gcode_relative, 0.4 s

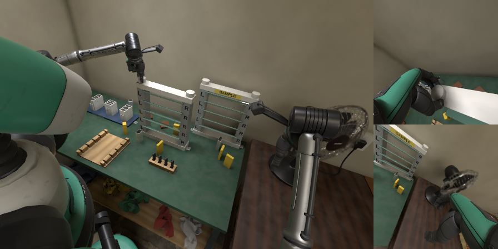R 598 -176 360, 1 -2 -100, 96 27 1, 66, tips 15 6 125, 23 87 126, 6 87 126, -10 40 66, -21 39 60. L 473 501 341, 9 3 -100, -31 -95 -6, 30, tips 16 -25 124, 26 -70 126, 6 -69 124, -10 -43 56, -22 -42 51. Base. Camera 159 -280 721, 50 61 -62, 82 -57 10

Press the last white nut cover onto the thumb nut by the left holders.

T1 G91 G1 X0.0 Y0.0 Z0.0 A0.0 B0.0 C0.0 S65.4
T2 G91 G1 X0.8 Y0.2 Z8.2 A0.0 B0.0 C0.0 S16.2
T2 M100 (thumb) -2.7 21.6 9.9
T2 M100 (index) 1.4 -12.2 3.8
T2 M100 (middle) 0.2 -9.8 4.1
